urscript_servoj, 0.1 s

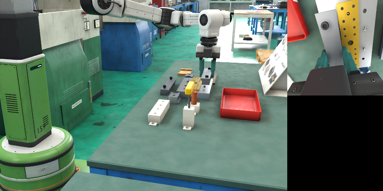R joints -56 76 88 97 -77 -94 48, 795 45 78, 0 0 -100, -100 -2 0, 35. Torso joints 393. Base. Camera 911 -1238 398, -28 91 -31, 96 29 -1
servoj([-0.9804, 1.3327, 1.5279, 1.6986, -1.3373, -1.6434, 0.8412])
rq_move(160)
set_torso([0.393])
set_base([0.000, 0.000, 0.0000])

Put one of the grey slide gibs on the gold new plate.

servoj([-0.9811, 1.3159, 1.5410, 1.7154, -1.3227, -1.6381, 0.8232])
rq_move(255)
